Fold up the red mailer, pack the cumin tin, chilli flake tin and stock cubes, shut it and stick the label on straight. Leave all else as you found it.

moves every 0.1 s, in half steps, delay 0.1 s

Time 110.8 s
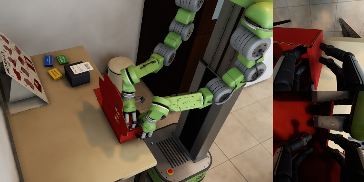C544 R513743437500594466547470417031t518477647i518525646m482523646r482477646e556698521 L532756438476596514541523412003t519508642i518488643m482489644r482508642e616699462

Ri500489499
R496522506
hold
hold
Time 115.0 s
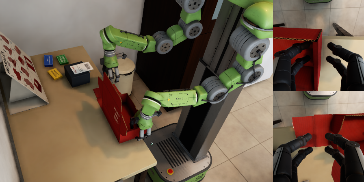C544 R491737508509598482545480413030t518477647i518523646m482523646r482477646e556696545 L530755438487599509544514411039t518527647i518472646m482472647r482528646e610696460

R503498501
hold
R504498500
hold
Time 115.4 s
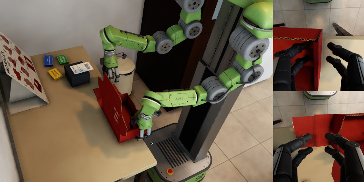C544 R491737508509598482545480413030t518477647i518523646m482523646r482477646e556695545 L530755438487599509544514411039t518527647i518472646m482472647r482528646e610696461

hold
Re497498499 L483466493495500489500e461488488
L465432488491500482500
L457418499487500487500
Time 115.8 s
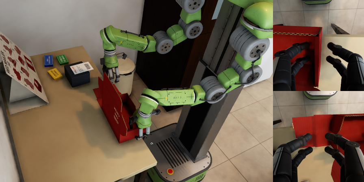C544 R491737508509598482545480413030t518477647i518523646m482523646r482477646e556695545 L528750437492599507545510411039t518527647i518472646m482472647r482528646e607695460

L461430515483500497500
L453458535481500512500
R504500507497500499500 L446492549481498521500
R498510532486500494500 L455532549487500520500
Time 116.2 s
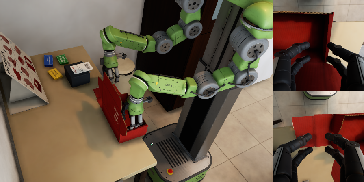C544 R491737508509598482545480413030t518477647i518523646m482523646r482477646e556695545 L517739441491599495545499411039t518527647i518472646m482472647r482528646e598689460

R492520560473500487500 L466560539491500513500
R487526573469500482500 L478580529495500507500
R486528576469500482500 L487584520
R486528576468502485500 L496568511
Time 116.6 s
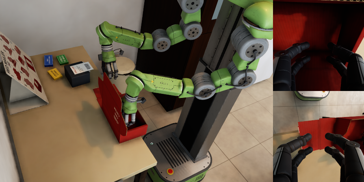C544 R489741520519591464542459419030t518477647i518523646m482523646r482477646e554696550 L510752449484598489546497411039t518527647i518472646m482472647r482528646e597695464

R490526570471502486500 L502542504
R495514543482500491500 L504530500
R501502515 L504526498
L505518497501500502500
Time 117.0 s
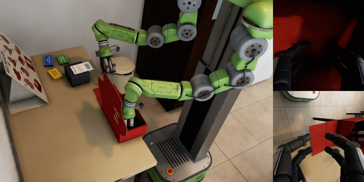C544 R487745531526581448537442427030t518477647i518523646m482523646r482477646e548695556 L509761450483598489545498411038t518527647i518473645m482472647r482528646e598698464

hold
R500500496 Lt500501500i500498502
hold
hold
